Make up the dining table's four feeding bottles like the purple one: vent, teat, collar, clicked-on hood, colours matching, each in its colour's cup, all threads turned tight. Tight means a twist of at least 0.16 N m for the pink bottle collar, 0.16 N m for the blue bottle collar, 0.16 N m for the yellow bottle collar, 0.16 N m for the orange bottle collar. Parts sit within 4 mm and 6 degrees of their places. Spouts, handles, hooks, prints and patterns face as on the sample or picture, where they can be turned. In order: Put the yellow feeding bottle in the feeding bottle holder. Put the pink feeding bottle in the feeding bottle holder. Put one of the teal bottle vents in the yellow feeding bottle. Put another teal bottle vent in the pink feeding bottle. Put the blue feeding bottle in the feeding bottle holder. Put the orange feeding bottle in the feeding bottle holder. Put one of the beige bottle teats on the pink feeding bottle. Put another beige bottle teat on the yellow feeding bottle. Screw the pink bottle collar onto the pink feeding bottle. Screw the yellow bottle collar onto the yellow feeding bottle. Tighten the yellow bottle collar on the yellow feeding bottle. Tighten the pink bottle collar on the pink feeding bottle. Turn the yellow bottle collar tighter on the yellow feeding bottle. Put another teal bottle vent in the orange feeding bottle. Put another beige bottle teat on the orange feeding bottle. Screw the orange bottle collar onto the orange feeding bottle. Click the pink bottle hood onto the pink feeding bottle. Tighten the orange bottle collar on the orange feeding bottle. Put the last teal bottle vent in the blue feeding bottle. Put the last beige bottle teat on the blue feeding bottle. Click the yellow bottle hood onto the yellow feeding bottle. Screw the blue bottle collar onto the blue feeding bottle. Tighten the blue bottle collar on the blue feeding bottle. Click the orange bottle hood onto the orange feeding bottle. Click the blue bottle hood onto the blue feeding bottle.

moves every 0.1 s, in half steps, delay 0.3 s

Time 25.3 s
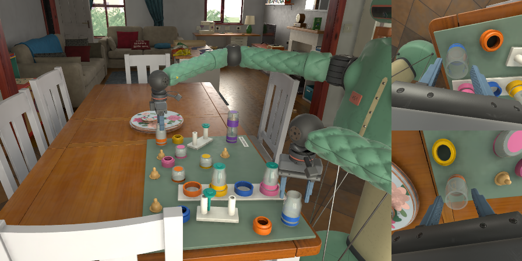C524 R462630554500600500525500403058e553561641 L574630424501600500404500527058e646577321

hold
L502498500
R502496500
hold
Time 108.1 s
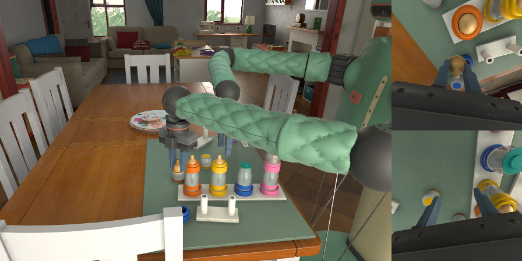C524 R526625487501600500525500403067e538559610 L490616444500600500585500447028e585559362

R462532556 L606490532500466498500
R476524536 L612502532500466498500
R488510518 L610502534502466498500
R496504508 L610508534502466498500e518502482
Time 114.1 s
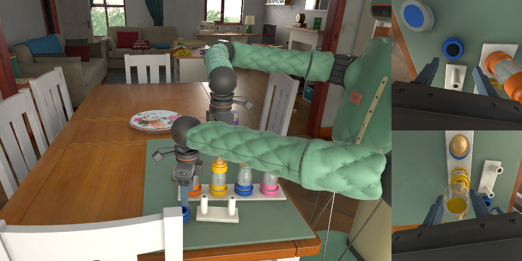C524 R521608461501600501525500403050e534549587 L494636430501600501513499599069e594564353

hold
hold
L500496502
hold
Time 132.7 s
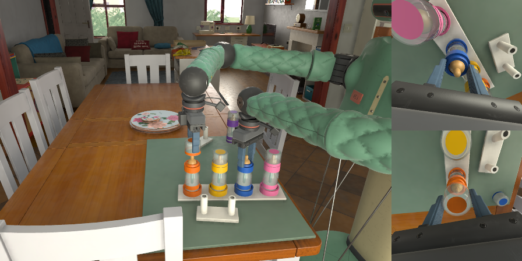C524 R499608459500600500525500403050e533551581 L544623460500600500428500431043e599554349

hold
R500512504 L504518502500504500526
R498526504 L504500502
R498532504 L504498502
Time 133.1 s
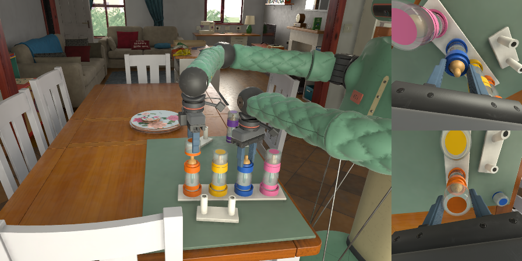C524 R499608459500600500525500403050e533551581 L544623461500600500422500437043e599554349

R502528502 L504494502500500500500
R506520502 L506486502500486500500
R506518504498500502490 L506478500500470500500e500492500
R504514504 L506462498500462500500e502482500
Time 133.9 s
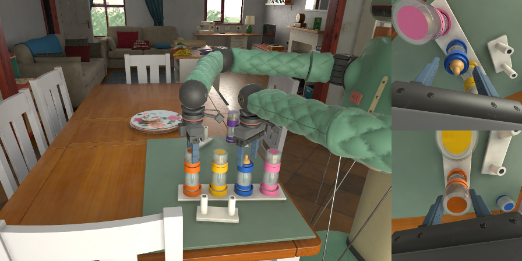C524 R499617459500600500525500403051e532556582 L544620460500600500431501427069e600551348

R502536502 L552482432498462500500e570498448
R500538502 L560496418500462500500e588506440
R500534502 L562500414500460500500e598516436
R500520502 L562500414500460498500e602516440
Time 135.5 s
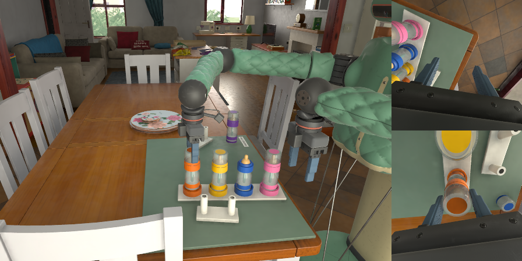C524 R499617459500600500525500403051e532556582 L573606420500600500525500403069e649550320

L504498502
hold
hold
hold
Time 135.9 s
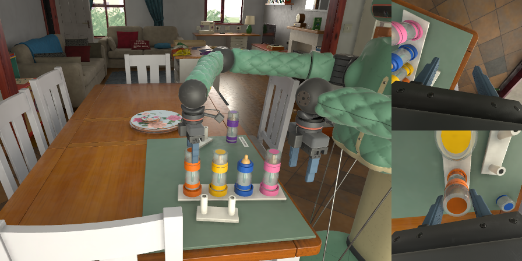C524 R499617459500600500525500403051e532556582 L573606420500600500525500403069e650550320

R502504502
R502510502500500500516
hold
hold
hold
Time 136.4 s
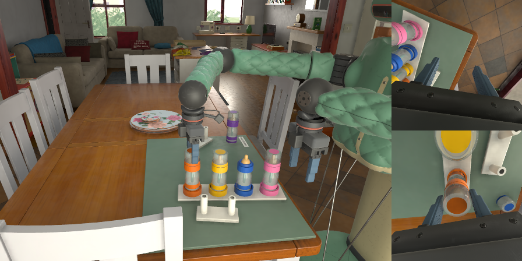C524 R499618459500600500525500403051e532556582 L573606420500600500525500403069e650550320

hold
R502492502
R502482502
R500460500
R498442496
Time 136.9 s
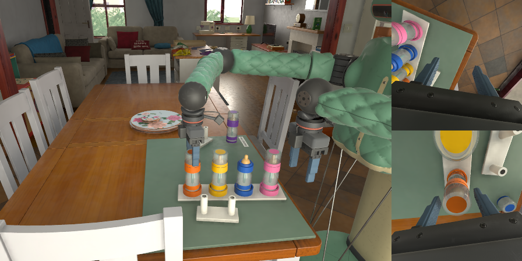C524 R499619459500600500525500403067e532557582 L573606420500600500525500403069e650550320

R490444478
R480458456
R470482430 L500498502
R462504414
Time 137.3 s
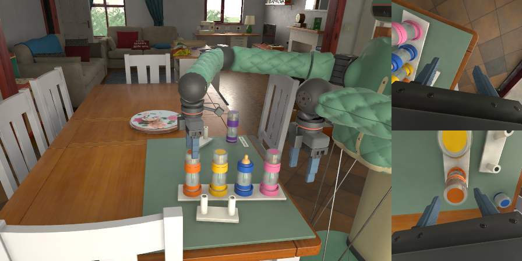C524 R498612459500600500525500403067e533554581 L573606420501600500525500403069e650550320

R460534414
R462556418
R464568426
R466572428
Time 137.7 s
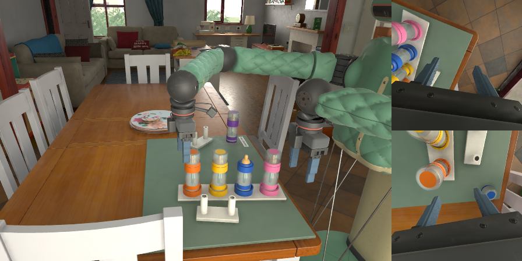C524 R491608442501600500525500403067e532552565 L573606420501600500525500403069e650550320

R468572428
R470568430
R472562436
R476550450
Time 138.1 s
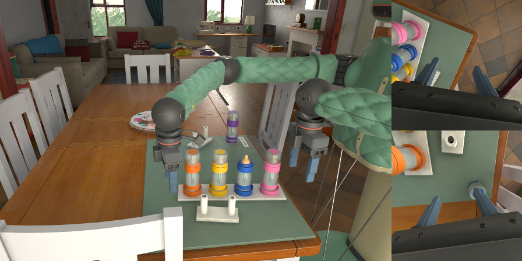C524 R483623426501600500525500403067e534560544 L573606420501600500525500403069e649550320

R484532468
R492518484
hold
R502498500
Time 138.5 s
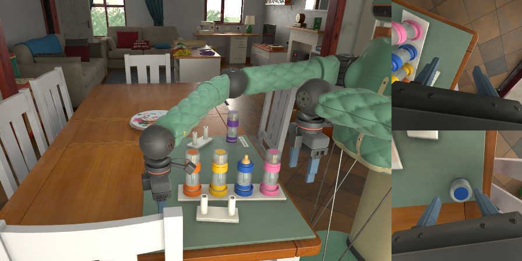C524 R477636412501600500525500403067e539568525 L573606420501600500525500403069e649550320

hold
hold
R500512502
R500526502
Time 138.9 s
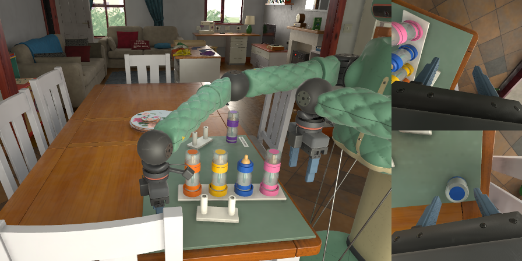C524 R476637411500600500525500403067e540570521 L573606420500600500525500403069e649550320

R500532502
R502530504
R504526504
R502522504
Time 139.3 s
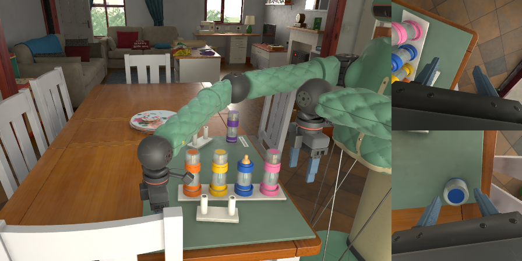C524 R476641410500600500525500403067e540572520 L573606420500600500525500403069e649550320

R502512502
R502506502
hold
hold
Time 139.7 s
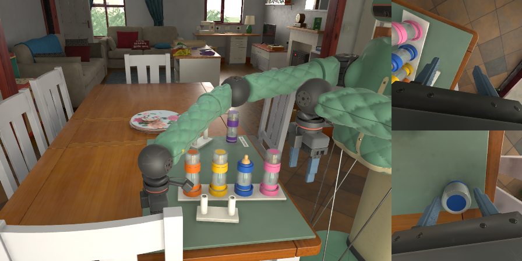C524 R476647411500600500525500403067e541575519 L573606420500600500525500403069e649550320

R502496504500500500480
hold
hold
hold
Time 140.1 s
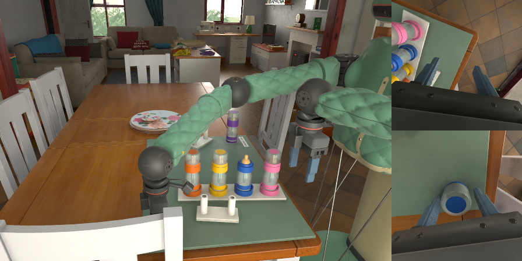C524 R476648411500600500525500403067e541576519 L573606420500600500525500403069e649550320

R504496502
R504490504
R506480506
R516462512
R530446522
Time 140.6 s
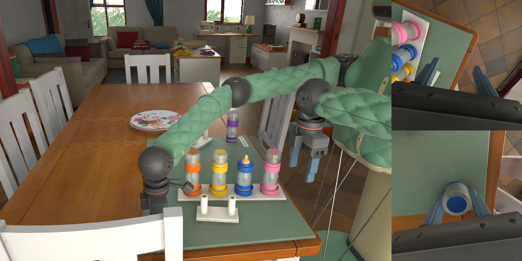C524 R476648411500600500525500403050e541576519 L573606420500600500525500403069e649550320

R548434536
R564432548
R572430554e480462570
R574432554
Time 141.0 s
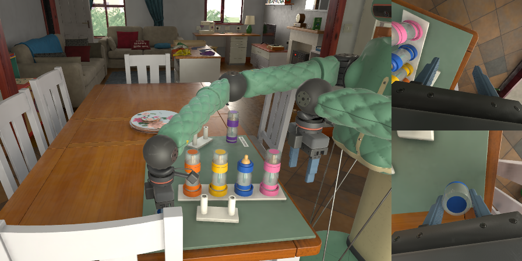C524 R480640414500600500525500403050e539572525 L573606420500600500525500403069e649550320

R574430554
R574430554
R574432556 L502498502
R576432554
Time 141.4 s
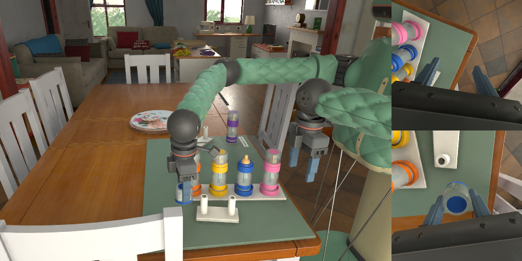C524 R495626425499600500525500403050e534562544 L573606420500600500525500403069e649550320

R576434554
R574436554
R578450558
R586464564
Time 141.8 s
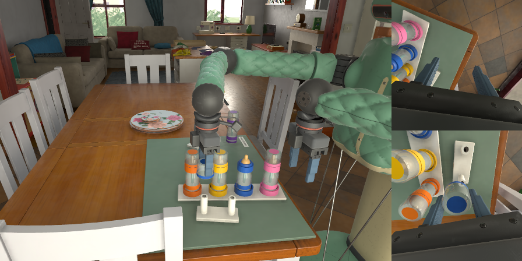C524 R511612436499600500525500403050e532553560 L573606420500600500525500403069e649550320

R590484566
R588500564
R580516558e502510546
R560524544
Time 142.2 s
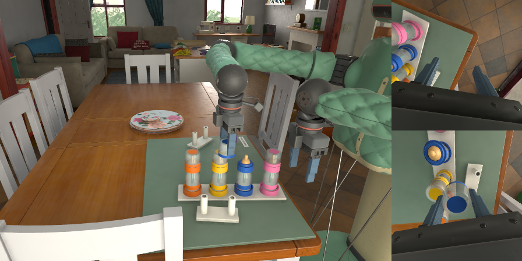C524 R527603449499600500525500403050e533548574 L573606420500600500525500403069e649550320

R540520528
R522512516
R510504508
hold
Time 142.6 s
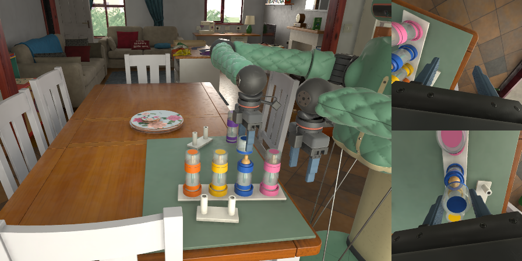C524 R542607460500600500525500403050e533548585 L573606420500600500525500403069e650550320

hold
hold
R500510502
R498526502
R498532502
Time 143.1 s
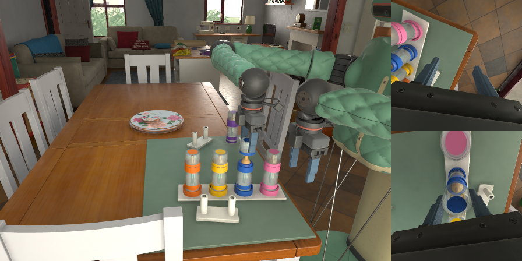C524 R544608461500600500525500403050e534549586 L573606420501600500525500403069e650550320

R500532502
R502528502
R502522502498500500490
R502512502
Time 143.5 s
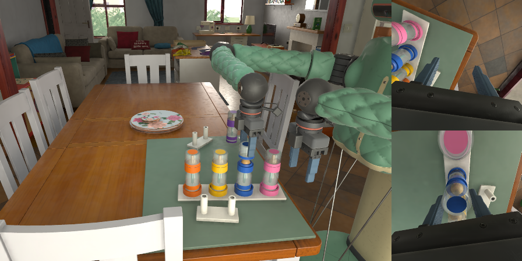C524 R543613461500600500525500403050e533552586 L573606420500600500525500403069e650550320

R502508504
R502512502
R502518502
R502528502
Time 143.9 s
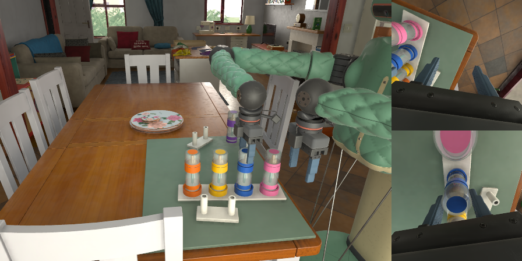C524 R543618461500600500525500403051e533555586 L573606420500600500525500403069e650550320

R500536502
R500538504
R502534502
R502520502
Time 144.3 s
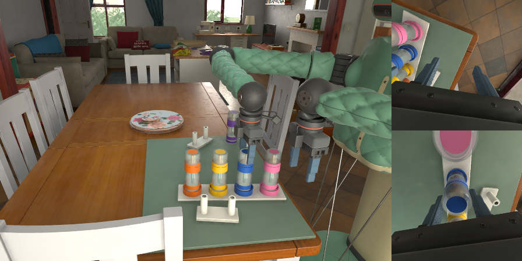C524 R544619461500600499525499403051e533556586 L574606420500600500525500403069e649550320

R502506504
R502494504e500498500
R502486504e500492498
R504486502
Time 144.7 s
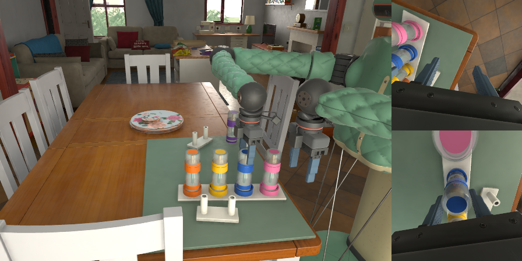C524 R543619461500600500525500403051e533556586 L574606420500600500525500403069e649550320

hold
hold
hold
hold
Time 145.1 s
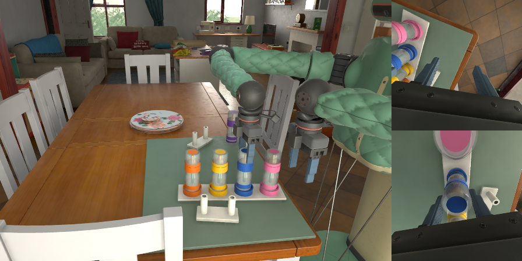C524 R543618461501600499525499403051e533555587 L573606420501600500525500403069e649550320

R502502502
R502506504500500500516
R502504504
R502500502
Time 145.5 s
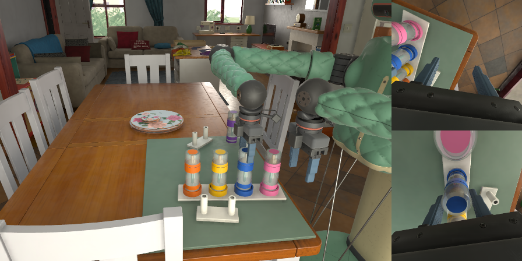C524 R543617461500600499525499403051e533554586 L573606420500600500525500403069e650550320

hold
hold
R502492502
R502484504
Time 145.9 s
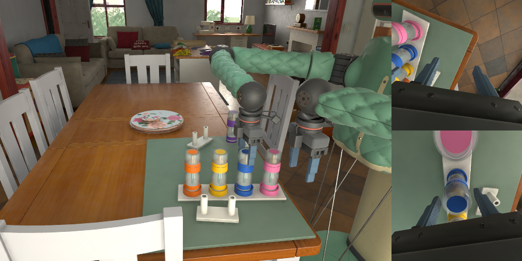C524 R543619461500600500525500403067e533555586 L573606420500600500525500403069e650549320

R502470504
R502454506
R510436516
R520428532
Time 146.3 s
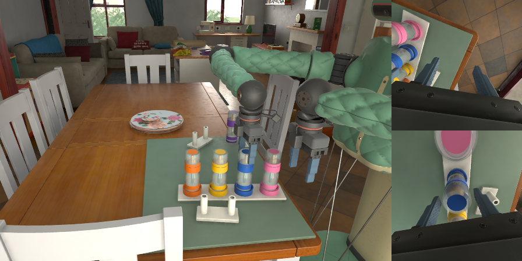C524 R543617461500600500525500403067e533554586 L573606420501600500525500403069e650550320

R528432550
R534440562
R534452560e514476548
R528462548
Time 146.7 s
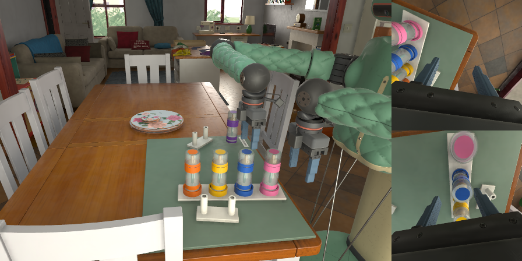C524 R546604465500600499525499403067e534548590 L573606420500600500525500403069e650550320

R518476530502500500500
R510484518
hold
R502496504
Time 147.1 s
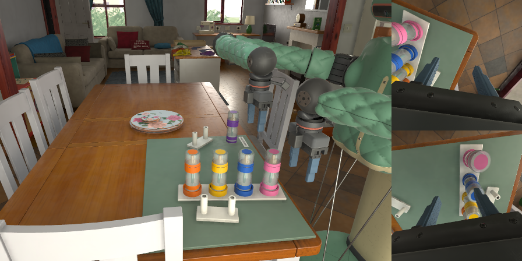C524 R552594476500600499525499403067e537542601 L573606420500600500525500403069e650550320

R502498504
hold
hold
hold
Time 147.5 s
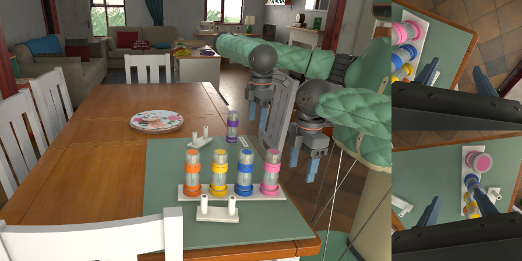C524 R553593478500600500525500403067e538541602 L573606420501600500525500403069e650550320

hold
hold
hold
hold
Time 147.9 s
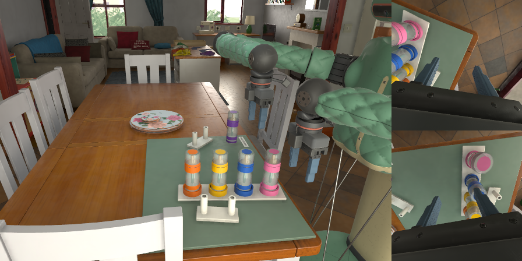C524 R553593478500600500525500403067e538541603 L573606420500600500525500403069e650550320

hold
hold
hold
hold
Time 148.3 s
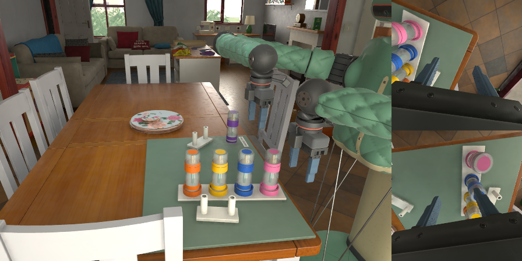C524 R553593478500600500525500403067e538541603 L573606420500600500525500403069e650550320

done
